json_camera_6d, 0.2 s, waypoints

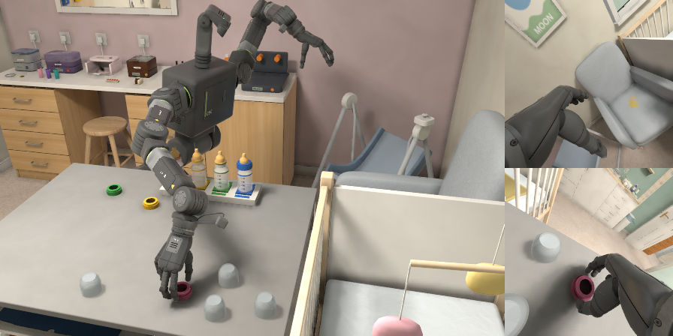R -186 306 1172, 2 88 48, -42 44 -79, 57, tips 15 12 124, 24 84 125, 6 84 125, -10 40 66, -22 39 60. L 256 -418 1826, 18 89 41, -91 -1 41, 96, tips 15 12 123, 21 -106 124, 4 -106 125, -13 -107 122, -28 -104 102. Base. Camera 848, -2 -88 -47
{"right": {"position": [-0.186, 0.306, 1.172], "rotation": [0.908, 0.185, -0.376, -0.419, 0.441, -0.794], "gripper": 0.057, "thumb": [0.015, 0.012, 0.124], "index": [0.024, 0.084, 0.125], "middle": [0.006, 0.084, 0.125], "ring": [-0.010, 0.040, 0.066], "little": [-0.022, 0.039, 0.060]}, "left": {"position": [0.256, -0.418, 1.826], "rotation": [-0.372, 0.447, -0.814, -0.911, -0.006, 0.412], "gripper": 0.096, "thumb": [0.015, 0.012, 0.123], "index": [0.021, -0.106, 0.124], "middle": [0.004, -0.106, 0.125], "ring": [-0.013, -0.107, 0.122], "little": [-0.028, -0.104, 0.102]}, "base": [0.000, 0.000, 0.000]}

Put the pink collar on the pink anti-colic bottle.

{"right": {"position": [-0.186, 0.315, 1.177], "rotation": [0.908, 0.184, -0.378, -0.419, 0.440, -0.794], "gripper": 0.049, "thumb": [0.015, 0.016, 0.124], "index": [0.024, 0.079, 0.125], "middle": [0.006, 0.079, 0.125], "ring": [-0.010, 0.040, 0.066], "little": [-0.021, 0.039, 0.060]}, "left": {"position": [0.256, -0.418, 1.825], "rotation": [-0.372, 0.440, -0.818, -0.912, -0.008, 0.410], "gripper": 0.096, "thumb": [0.015, 0.012, 0.123], "index": [0.021, -0.106, 0.124], "middle": [0.004, -0.106, 0.125], "ring": [-0.013, -0.107, 0.122], "little": [-0.028, -0.104, 0.102]}, "base": [0.000, 0.000, 0.000]}
